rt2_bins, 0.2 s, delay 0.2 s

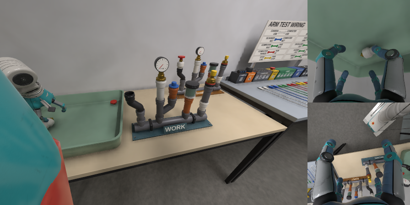R 486 -99 459, 0 0 -100, 0 100 0, 126, tips 0 -73 123, 72 0 123, 0 72 123, -72 0 123. L 90 659 120, 3 44 -90, -53 -76 -39, 82, tips 0 48 123, 48 0 123, 0 -48 123, -47 0 123. Base. Head 43 33. Camera 141 61 405, 61 57 -55, 68 -73 0

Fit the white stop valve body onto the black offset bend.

0 128 128 128 128 128 128 0 128 128 128 128 128 128 128 128 128 128 128 128 124 140 124 112 125 151 89 128 128 128 128 128 128 128 128 128 128 128 128 128 128 128 128 128
